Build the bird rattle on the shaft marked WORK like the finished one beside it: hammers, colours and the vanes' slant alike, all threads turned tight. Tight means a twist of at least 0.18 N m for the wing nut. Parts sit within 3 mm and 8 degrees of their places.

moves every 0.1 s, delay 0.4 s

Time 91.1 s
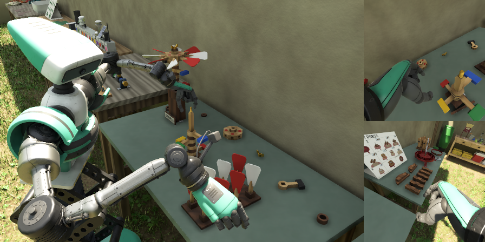C529 R527648390533591525560500420032t515514624i516579626m506543574r490540566l479539560e418636377 L502663573518595474414502448033t515486624i515420625m506457574r490460566l478461559e406624627

L500500500
L500500500500500500500
hold
hold
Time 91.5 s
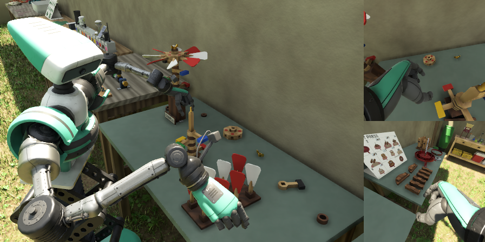C529 R527648390533591525560500420032t515514624i516579626m506543574r490540566l479539560e418636377 L501668577530591471432500427033t515486624i515420625m506457574r490460566l478461559e404626628

B502498507
B505494519
B510490533
B513487545
B517484555
B519482564
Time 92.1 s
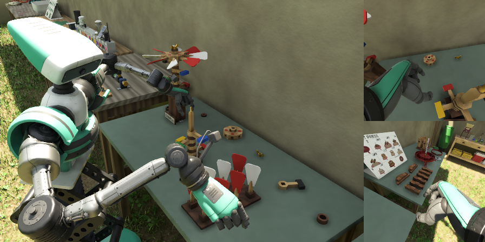C529 R529648392533591526561500421032t515514624i516579626m506543574r490540566l479539560e422636377 L500668578531591471433499426033t515486624i515420625m506457574r490460566l478461559e402626627

B521480571
B522479575
B523479576
B523479574
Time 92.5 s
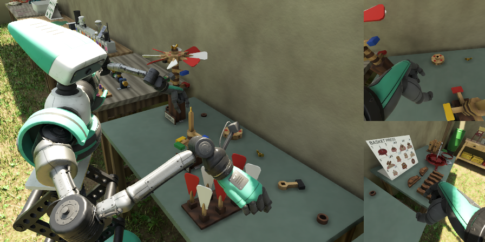C529 R545648405530591529570500429032t515514624i516579626m506543574r490540566l479539560e439636378 L495668587534591475442499418033t515486624i515420625m506457574r490460566l478461559e392626624

B521480570
B519482564
B516485556
B513488545
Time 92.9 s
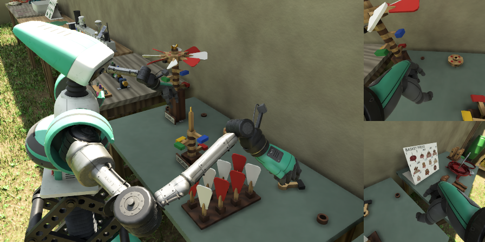C529 R575648438521591536586500448032t515514624i516579626m506543574r490540566l479539560e482636388 L481668602539591484464500407033t515486624i515420625m506457574r490460566l478461559e370626612

B509491532
B505494518
hold
L499499499
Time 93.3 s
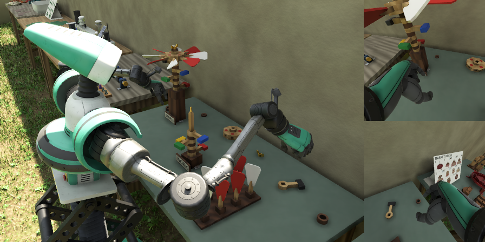C529 R590648467514591539594500465032t515514624i516579626m506543574r490540566l479539560e507636400 L469668612541591492481499402033t515486624i515420625m506457574r490460566l478461559e358626602

hold
hold
hold
hold
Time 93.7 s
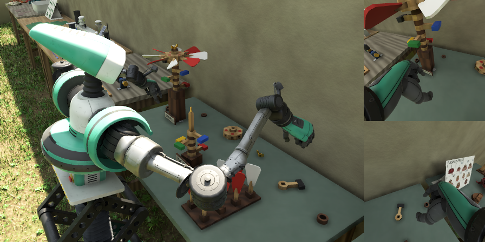C529 R594648475513591539595500469032t515514624i516579626m506543574r490540566l479539560e511636403 L466668614541591494486499401033t515486624i515420625m506457574r490460566l478461559e356626600

hold
hold
hold
R500504500 L500504500
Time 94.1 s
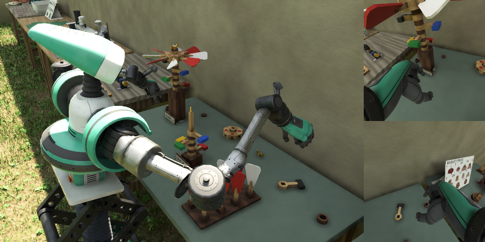C529 R593648475513591540595500469032t515514624i516579626m506543574r490540566l479539560e511636402 L466668614541591494486499401033t515486624i515420625m506457574r490460566l478461559e357626600

R501512500e502509500 L501511500e501509501
R501520501e503518500 L501519500e501517501
R501526501499500501500e503522499 L500526501499500501500e501521501
R501523501e503519498 L501523501e501518501
R500521500e503519498 L500521500e501517501
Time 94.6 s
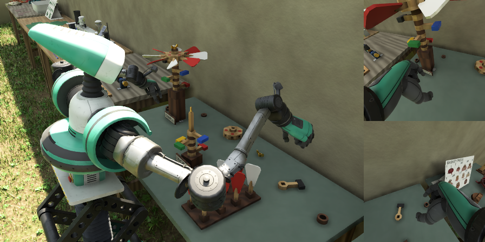C529 R593649475513591540595500469032t515514624i516579626m506543574r490540566l479539560e511637402 L466669614541591494486499401033t515486624i515420625m506457574r490460566l478461559e357627600

R499519500e503520498 L499519500e500518500
R499518500e503521499 L500519500e500518500
R500518500e503520499 L500517500e500517500
R500518500e503519499 L500517500e500516500
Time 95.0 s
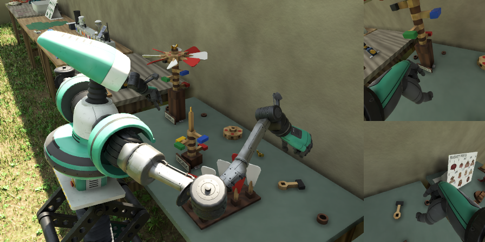C529 R594659475512591539595501469032t515514624i516579626m506543574r490540566l479539560e512644402 L466679614541591493486498401033t515486624i515420625m506457574r490460566l478461559e357633600

R500517500e503519499 L500518499e500515500
R500516500e503519499 L500517500e500514499
R500516500e503520498 L499517500e500513498
R499516499e503522498 L499517500e499511497
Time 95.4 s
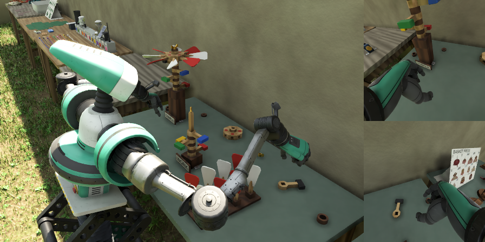C529 R594669475512591539595501469032t515514624i516579626m506543574r490540566l479539560e513655401 L466688614540591493486499401033t515486624i515420625m506457574r490460566l478461559e357642601

R499512499e504522499 L500515501e501506497
R499505499501500500500e503517500 L501510501e502503498
R498498500501500499500
hold
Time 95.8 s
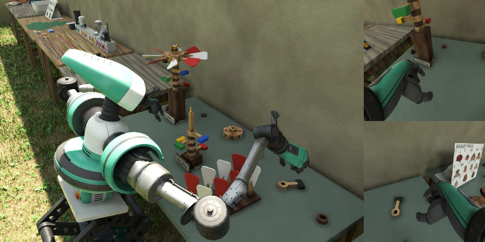C529 R594675475512591539595501469032t515514624i516579626m506543574r490540566l479539560e514661400 L466695614540591493486499401033t515486624i515420625m506457574r490460566l478461559e357647600

R499499499
hold
hold
R506509493499504500500t500497500i499503499
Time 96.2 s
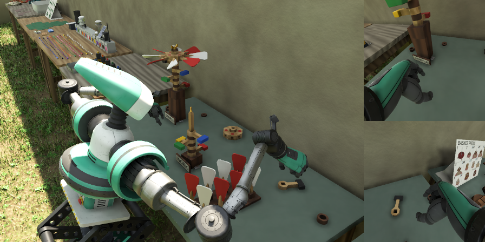C529 R593678475513591540595500469032t515514624i516579626m506543574r490540566l479539560e515668400 L466699614541591493486499401033t515486624i515420625m506457574r490460566l478461559e357648599

R512517485498508499500
R521525479498511499500
R529530476499513498500i500501500
R533534474501515498500
